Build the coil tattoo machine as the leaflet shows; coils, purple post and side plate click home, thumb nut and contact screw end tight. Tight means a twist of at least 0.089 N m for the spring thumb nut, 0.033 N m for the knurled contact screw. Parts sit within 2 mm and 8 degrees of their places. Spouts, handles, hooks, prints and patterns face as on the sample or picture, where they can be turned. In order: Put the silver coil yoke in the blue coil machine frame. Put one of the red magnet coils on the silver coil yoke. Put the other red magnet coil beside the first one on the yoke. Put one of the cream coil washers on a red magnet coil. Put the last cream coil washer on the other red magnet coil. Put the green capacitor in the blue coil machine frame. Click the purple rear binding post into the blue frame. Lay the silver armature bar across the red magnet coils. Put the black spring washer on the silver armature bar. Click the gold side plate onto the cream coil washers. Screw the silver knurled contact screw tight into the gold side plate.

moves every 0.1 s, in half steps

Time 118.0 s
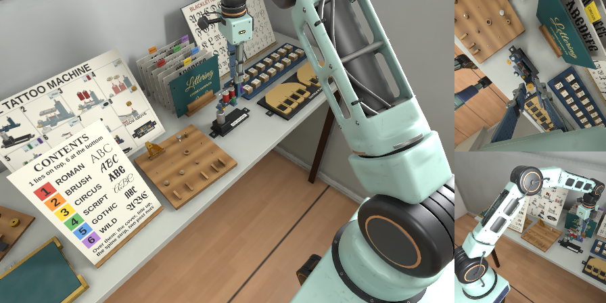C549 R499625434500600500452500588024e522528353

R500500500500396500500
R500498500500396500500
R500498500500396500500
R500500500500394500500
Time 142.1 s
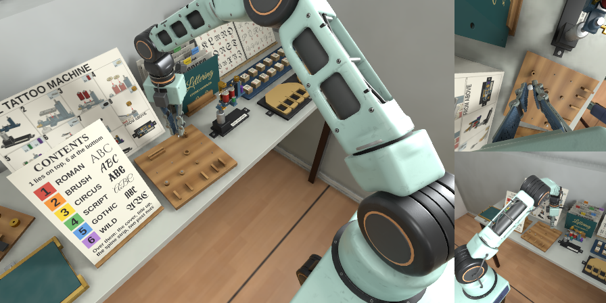C549 R452650404500600499598500481013e519541361

R529420515500470500500
R548422526499466498500
R561424532497464499500
R565428534498464501500
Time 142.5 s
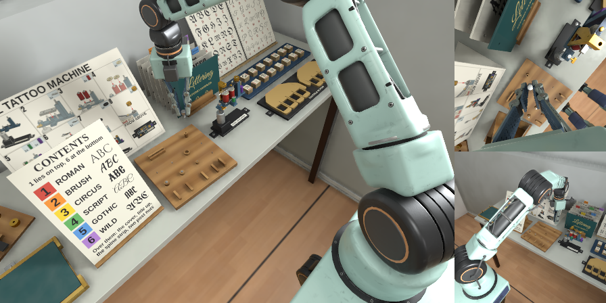C549 R461633408500600498600500506013e528533360

R569434536500464500500
R570438538501464497500
R573442538499464498500
R573450538499466498500
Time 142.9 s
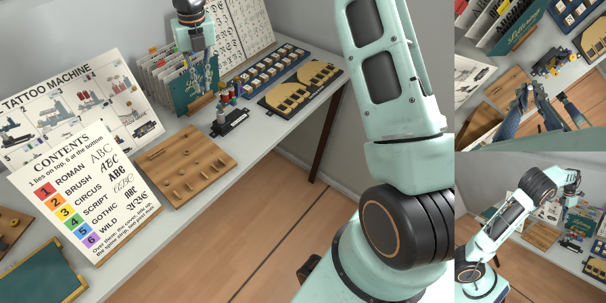C549 R477618416500600499594501533013e539527359

R569466536500470500500
R556484530500474500500
R536504519500482500500e527506511
R518518510500488500500
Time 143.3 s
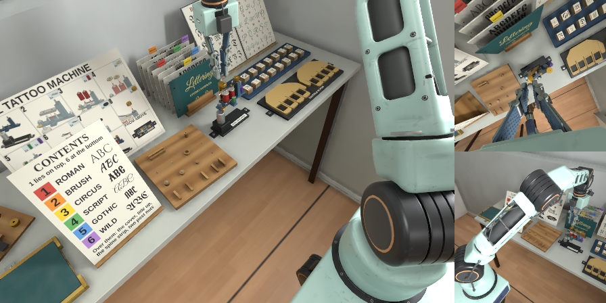C549 R488614423499600498587501550013e547527360

hold
R500506500
hold
hold
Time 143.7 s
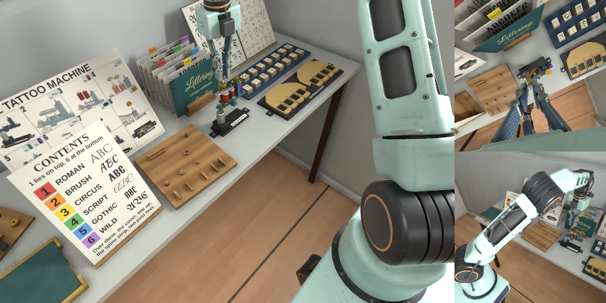C549 R490616423499600499585501553013e548527361

R500502500
R501504502
hold
hold
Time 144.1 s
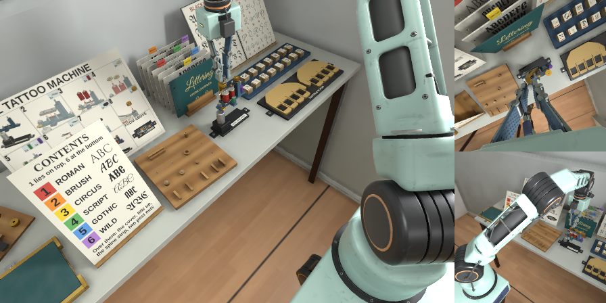C549 R490617424499600498585501553013e548528361

hold
R497500499
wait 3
R500502500
R500506500
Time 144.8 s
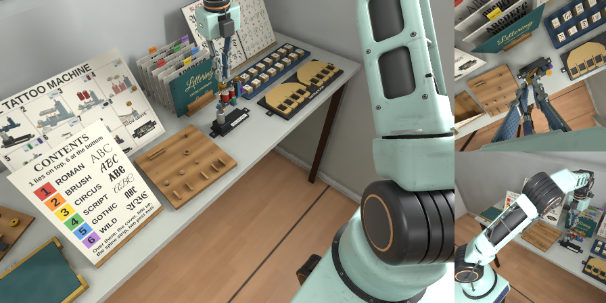C549 R490617424499600499585501553013e548528361

R500510500
R500512500
R500514500
R500512500
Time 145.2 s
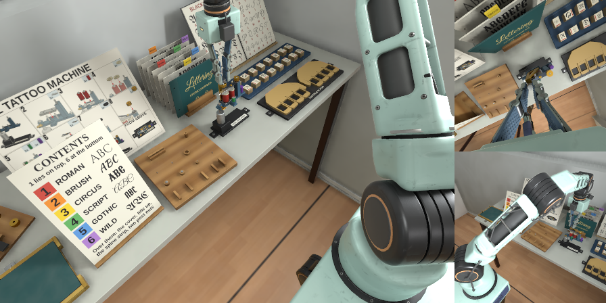C549 R489619423500600498585501553013e548528362

R500508500500498500500
hold
R500504500500500500500
hold
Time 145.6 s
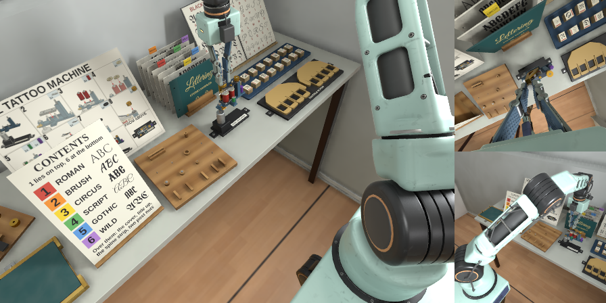C549 R490620423500600499585500553013e548529362

hold
R500502500498544501500
R500502500500590500500
R500502500500606500500
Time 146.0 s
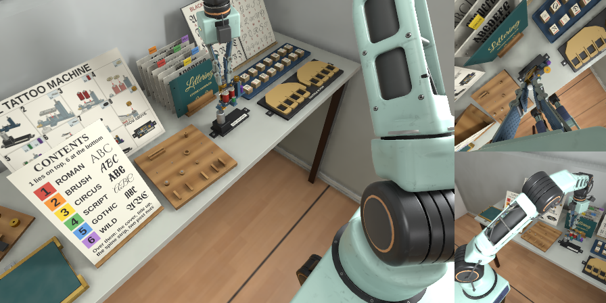C549 R490620424500600498594501533013e546527360

R500500500500608500500
R500500500500608500500
R499500498501608502500
R499500498501608502500
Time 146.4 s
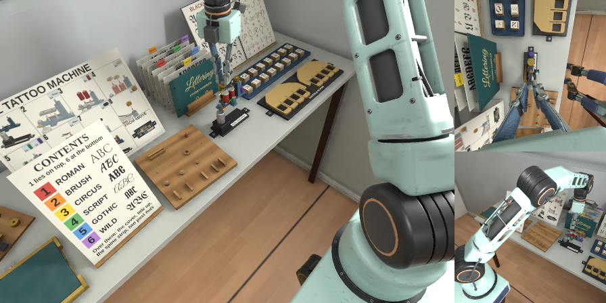C549 R490620423499600498584500445013e541525357

R499500498500608500500
R499500498500606500500
R500500500500606500500
R500500500500606500500
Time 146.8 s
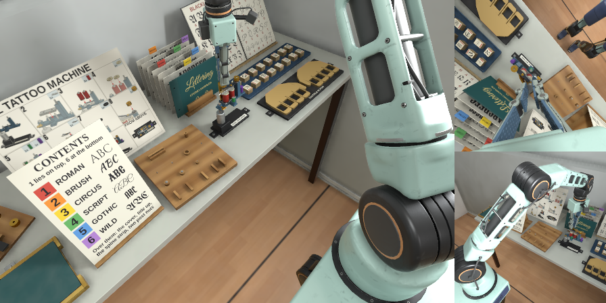C549 R490620423499600498528499404013e537523354

R500500500502606499500
R498500501502608499500
R498500501500608500500
R498500501501608502500
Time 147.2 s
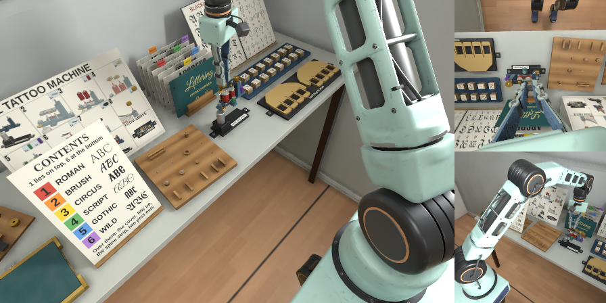C549 R490620423499600498441498419013e532522352

R498500501502606499500
R498500501502608499500
R498500501502608499500
R498500501502606499500
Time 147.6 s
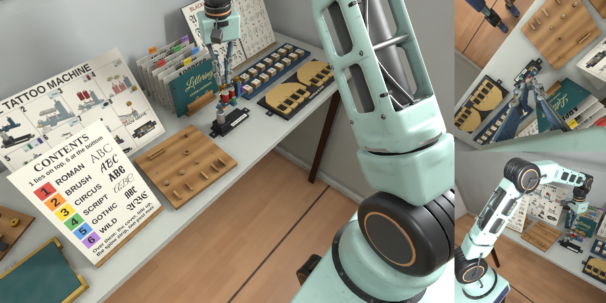C549 R490620423499600499401499488013e527522349

R501500502500606500500
R501500502500608500500
R500500500502606499500e483502492
R500500500502606499500
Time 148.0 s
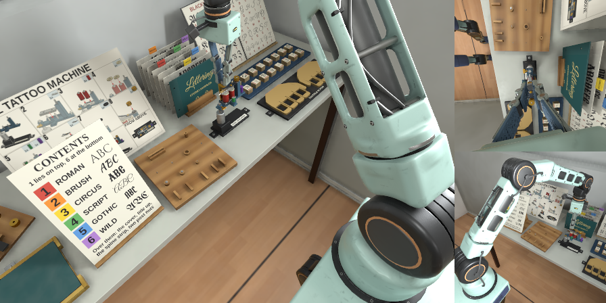C549 R489620423500600499422500563013e522522347

R501500502500608500500
R501500502500608500500
R501500502502606499500
R500500500502606499500
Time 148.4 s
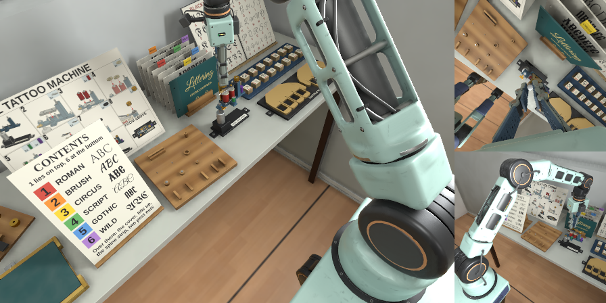C549 R489621423500600499492501600013e518523345

R500500500500608500500
R500500500500608500500
R500500500502606499500
R500500500502606499500
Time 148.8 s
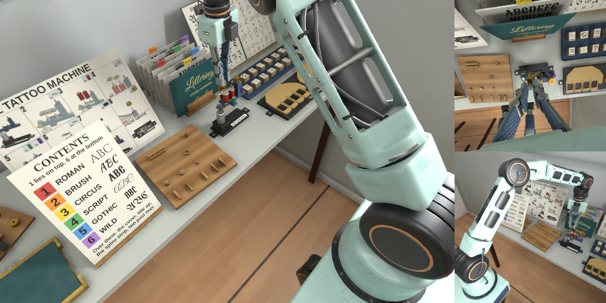C549 R489621424500600499567501574013e512525343

R500500500500600500500
R500500500500562500500
R500500500500522500510
R500500500500504500509
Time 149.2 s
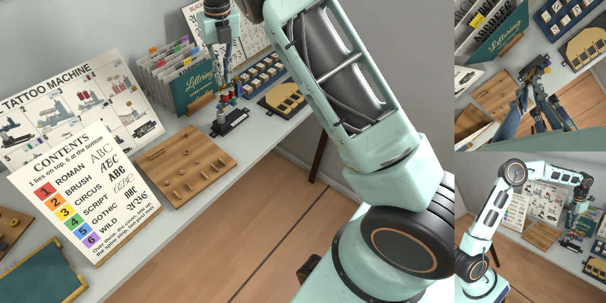C549 R489621424500600499594500534014e509527342

hold
hold
hold
hold
R500500500500454500500
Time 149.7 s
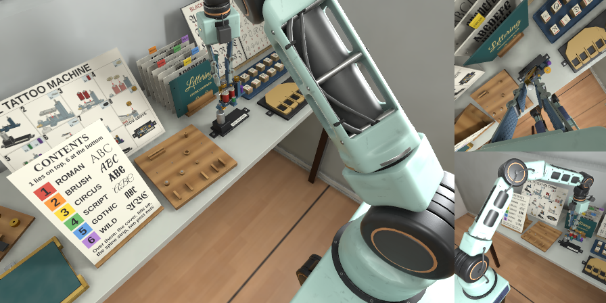C549 R489621424500600499594500534022e509527342

R500500500500408500500
R502500499500392500500
R500500500500394500500
R500498500500394500500
